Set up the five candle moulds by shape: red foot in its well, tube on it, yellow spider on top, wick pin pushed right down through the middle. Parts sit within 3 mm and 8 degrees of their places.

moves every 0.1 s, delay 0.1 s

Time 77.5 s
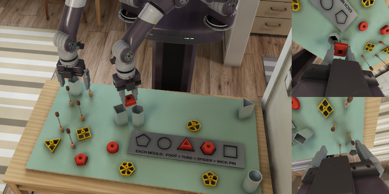C549 R431745477500600500401500515094e457635517 L486746458505599489408500461038e528652504

R507492494499500500474 L514497497500502500500
R515495485 L526499493500503500500
R522500475498500501500 L536502489500505500500
R529507466497499501500 L546507485500507500500
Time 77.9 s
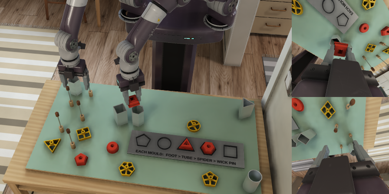C549 R433743474500600499401500515068e459635516 L491745456505599489407500463038e531650503

R532513462497500500500 L551509484500507500500
R533517461497500500500 L552509483500508500500
R533518461497500500500 L552510483499508499500
R533519462496499500500 L552510484499508499500
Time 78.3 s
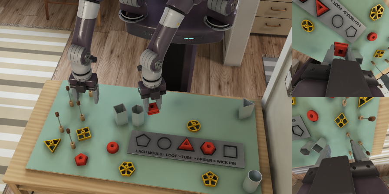C549 R446748458499600496401500515068e465641507 L511749449503599489404500474038e541646498

R532520462496499500500 L552510484499508500500
R532522463496500500500 L552511484500507500500
R531523464497500500500 L552511483500507499500
R528525467497500500500 L552512483500508499500
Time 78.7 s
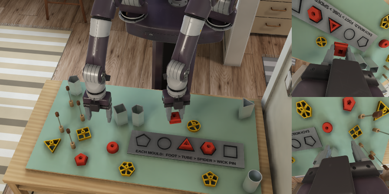C549 R459757442499600492401500514068e471652496 L533754442501599488401499485038e553646492

R524526472497500500500 L552512484499508499500
R518526480497500500500 L552513484499508499500
R512523487 L551513484499508500500
R506517493 L550513483500507500500
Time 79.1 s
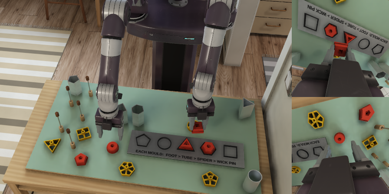C549 R469768429498599489401500514068e477665489 L555760434500599488400500497038e565649485

R502510498 L549514483500507499500
R500504500 L547515484499507499500
R500501501 L543516486499507500500
L536515489499505500500
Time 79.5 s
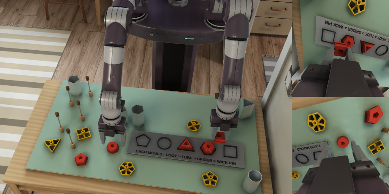C549 R470773427498599489401500514068e478670487 L576766427499599488400500508038e577655479

L527514492499504499500
L515511495
L507508498500501500500
L502503499
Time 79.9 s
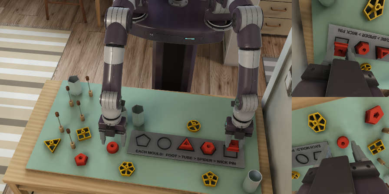C549 R471773427498599488401500514068e478670487 L588773423498599488401500514038e585662476

hold
hold
hold
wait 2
L498499502
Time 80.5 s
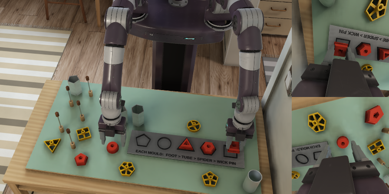C549 R470773427498599488401500514068e478670487 L588774423498599488401500514038e585663476

hold
hold
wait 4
L498501500
L496503499
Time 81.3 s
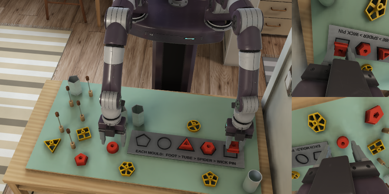C549 R470773427498599488401500514068e478670487 L588774423498599488401500514038e585663476

L495506500
L497507500
L498508501
L499507501
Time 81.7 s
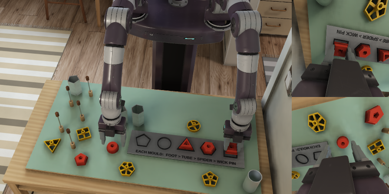C549 R470773427498599488401500514068e478670487 L586777422498599488401500514038e584666475

L500506501
L500505501
L500503501
hold
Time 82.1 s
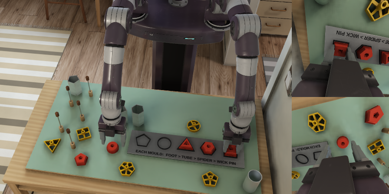C549 R470773427498599488401500514068e478670487 L586780422498599488401500514038e584668474

hold
R497503502 L500500501500500500522
R494507502
R495514502 L500499501
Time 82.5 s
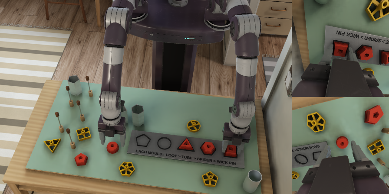C549 R470774428498599488401500514068e477671487 L586780422498599488401500514047e584669474

R497518502 L500497501
R499516502
R500510501499499500460 L500497501
R500504501499499500460 L500493501
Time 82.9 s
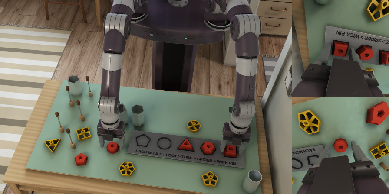C549 R468781428498599488401500514068e476676486 L586780422498599488401500514060e584668474

R500501502500500500460 L500486502
R500500502500500500490 L501478506
R500500501500500500490 L504472511501501500514
R500500501500500500490 L511472524502501499500
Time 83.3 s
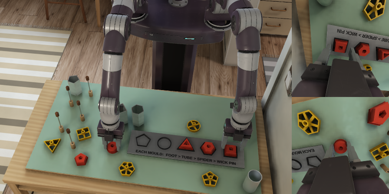C549 R468782428498599488401500514041e476677486 L587773424498599488401500514063e584664476

R500499501 L518476537503501499500
R500495502 L522481546504501499500
R501489502 L523484549504501500500
R508481502 L524486550504501500500
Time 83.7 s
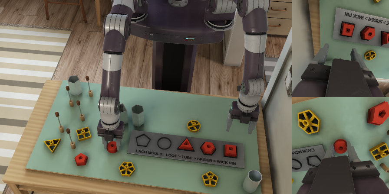C549 R469781428498599488401500514041e476677486 L594764439499600491401500516074e588651483

R518477502 L524488550505502499500
R533480504 L524490549505502499500
R545487505 L522493545504501499500
R551493506500500500500 L518496537503501499500
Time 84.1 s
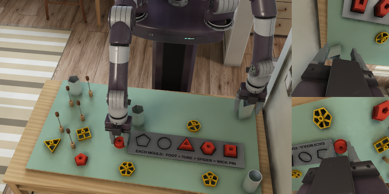C549 R479773429498599488401500514041e481669487 L604759459499600496402500518074e595641493

R553496506 L513498530503501499500
R552497505 L509500520
R552499505 L505503512502500500500
R549500505
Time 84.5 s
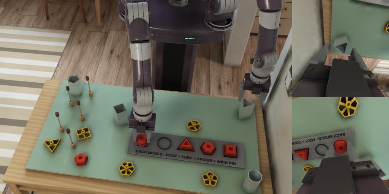C549 R501772431498599488401499514041e494666488 L609758469500600499402500519074e598638498

R545501505 L500500503
R536502505
R528503504
R517504503 L499499501
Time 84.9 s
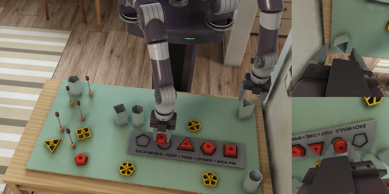C549 R517772432497599488401499514041e506668489 L610759470499600500402499519074e599638498

R509504502
R503503501
hold
hold
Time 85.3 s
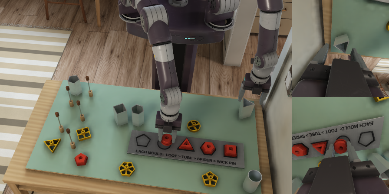C549 R523775432498599488401500514041e509671490 L610759470500600500402499519074e599638498

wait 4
R498498502
hold
R499499501
hold
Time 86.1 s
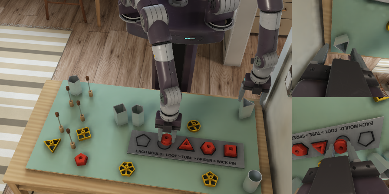C549 R522774433498599488401500514041e508670490 L610759470499600500402499519074e599638498

hold
hold
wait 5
R496501502
R494503502
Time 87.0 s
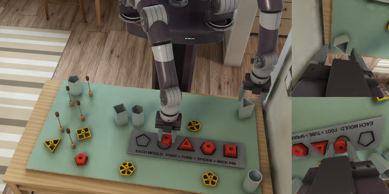C549 R522774433498599488401500514041e508671490 L610759470499600500402499519074e599638498

R494505502
R495507501
R497508501
R499507501
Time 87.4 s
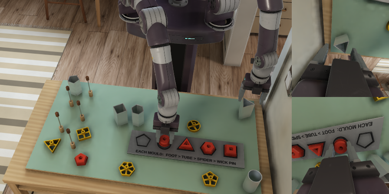C549 R520777433498599488401500514041e508672489 L610759470499600500402499519074e599638498

R500506501
R500505501
R499503501
hold
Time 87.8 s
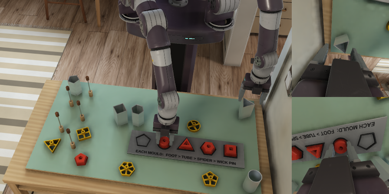C549 R520780433498599488401500514041e508674488 L610759470499600500402499519074e599638498

hold
R499501501500500500522 L499504501
L499509501
R499500501 L499515501
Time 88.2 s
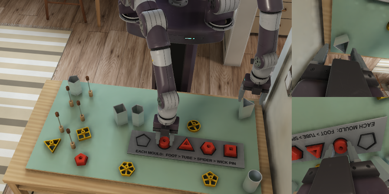C549 R520780433498599488401500514058e508675488 L610761470499600500402499519074e599639497

L500518501
R499497502 L500515501
R499497502 L499510501499500499460
R499493501 L499504501500500499460
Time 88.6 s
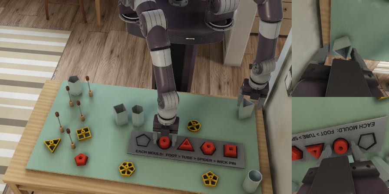C549 R520780433498599488401500514063e508674488 L610767470499600500402499519074e601644494

R499488501 L499501501500500500460
R496480500499501500500 L499500501499500500490
R490476499499502500506 L499500501499500500490
R476479495499506500500 L499500501500500500490
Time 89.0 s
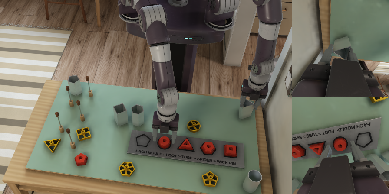C549 R519774433498599487401500515063e507670489 L610768470500600500402500519049e601645493

R462486492498509500500 L499499501
R452491489497511501500 L499494501
R449494488496512501500 L498488500
R447496488496512502500 L491481496500501500500
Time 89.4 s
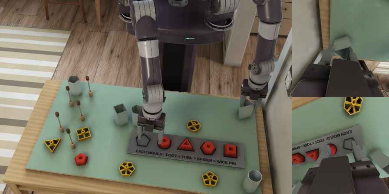C549 R503769428496599485404500528069e499665489 L610767470500600500402500519049e600645493

R447498489496512502500 L481478492500503500500
R446500488496513502500 L468480484500506500500
R447500488496513502500 L458485478500508500500
R446501488496512502500 L453489475500509501500
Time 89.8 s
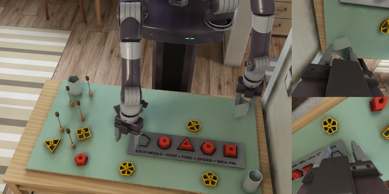C549 R481768423490598481411500545069e488666488 L600759465501600500403501525049e594639495

R447501488496512502500 L452492475500510501500
R447501488496513503500 L451494475500510501500
R448501488497512503500 L451495475499510501500
R451502489497511503500 L452495474499509501500
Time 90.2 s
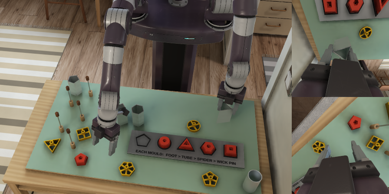C549 R459769418484596478420500560069e477671487 L580756454501600501408501538049e581639492

R455503491497511503500 L452496474500509501500
R463503493497509503500 L451497474500510501500
R472504494498507502500 L452497474499510501500
R482504496 L455498476499509501500
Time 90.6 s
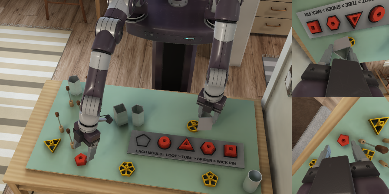C549 R441771414478595478429500571069e469680486 L560755442501600501414500551049e569644488

R491504499499502501500 L459499478500508501500
R496501500 L466500481500507501500
L473502485499505501500
L483503491499503501500
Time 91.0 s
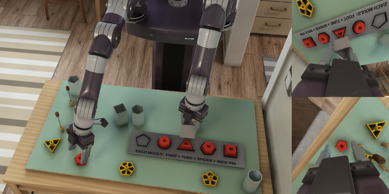C549 R437772413477595478432500573069e467685486 L544755433501600501420500560049e560651484

L491503496
L497501498500501500500
L499500500
hold
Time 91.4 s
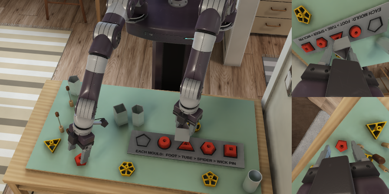C549 R437772413476595478431500573069e467685486 L540756431500600500421500562049e557655483

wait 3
R502499502 L502499501
R503498502 L503499501
hold
hold
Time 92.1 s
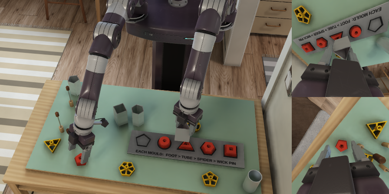C549 R438772413476595478431500573069e467685486 L540756431500600500421500562049e557655483

hold
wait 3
L504500498
L508502495
L510503494499501500500
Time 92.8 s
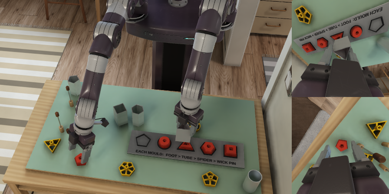C549 R438772413476595478431500573069e467685486 L541757430500600501421500562049e558655482

R501499501 L509504494
L507504496
L505505498
L502506500
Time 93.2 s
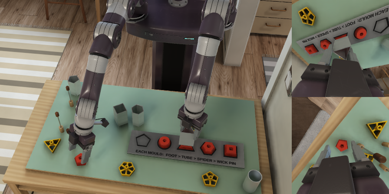C549 R438772413476595478431500573069e467685486 L544759428501600500422501562049e559657481

L501507501
L500507501
L500507501
L501506501
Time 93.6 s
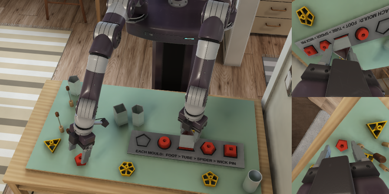C549 R438772413476595478431500573069e467685486 L544762428501600500422501562049e559660480

L501505501
hold
hold
hold
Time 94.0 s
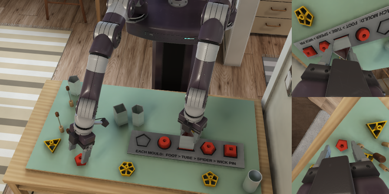C549 R438772413476595478431500573069e467685486 L545764428501600500422501562049e559661479

R501504502500501500500 L500501501500500500522
R502509503500502500500 L500500501
R502515502
R502518502 L501498501
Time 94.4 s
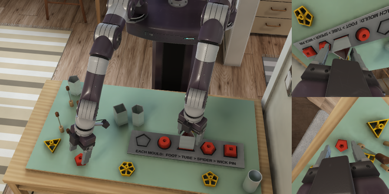C549 R438775413476595478433500574069e467687486 L544764428501600500422500562071e559661479

R501515502
R501509501499500500460 L501497501
R501504501500500500460 L501492501
R501501501500500500460 L501486501
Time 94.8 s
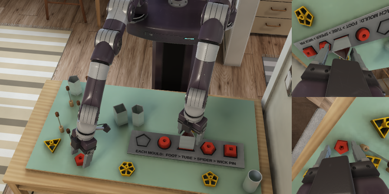C549 R438781413476595478433500574054e467693486 L545764428501600500422501562071e559661479

R501499502500500500460 L501477501
R500499502500500500490 L504472498499498501503
R500499502500500500490 L515476490497494502500
R500498502500500501490 L526484481495489504500
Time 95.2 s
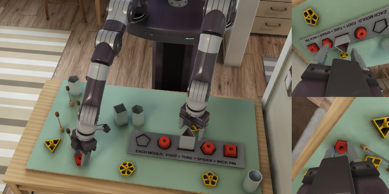C549 R438781413476595478433500574043e467694486 L546754426500600498421501561074e560655481

R501493501 L535492474494486505500
R503487502 L539496471493484504500
R512480505500501500500 L540500470492483504500
R523477510500503500500 L540501470491483503500
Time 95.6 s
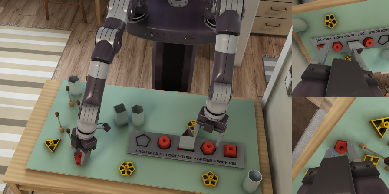C549 R439778413475594478433500574043e468691485 L560751415495599489410500543074e569654480

R537481515500505500500 L541502470490483503500
R547487519500506500500 L541502470490483502500
R553492521500507499500 L542504469490483502500
R555496521500507499500 L541504469490483501500
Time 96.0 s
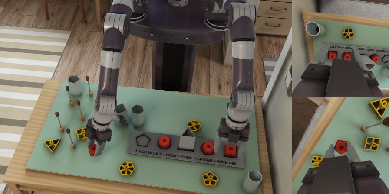C549 R455771419474594479438500579043e476676486 L577752402495597475402500519074e579659476

R555498521501507499500 L539505471490483500500
R554499521501507500500 L536505474491485500500
R552500521501506500500 L530505478492488500500
R549502520500506499500 L524505483493490499500
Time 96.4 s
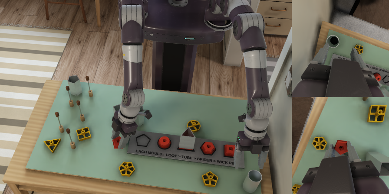C549 R477771427472594482447500585043e489669489 L593755390501593463400499497074e586667473

R541503517500505499500 L515505489495493499500
R532504513500504499500 L508505495497496499500
R520505509500503499500 L503502498
R510505506
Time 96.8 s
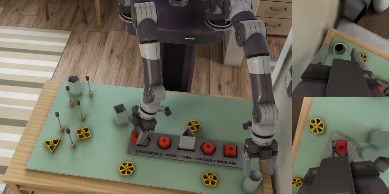C549 R494772433471594484452500588043e500668491 L600757386505591458401500488074e589672472

R504503503
R501500501500500500500
hold
hold
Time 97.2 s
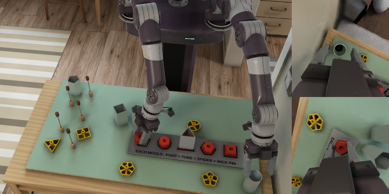C549 R495774434471595485453500588043e502669491 L600758385505590458401500488074e589673472

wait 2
R498499501 L498499502
L497498502
R498499501
hold
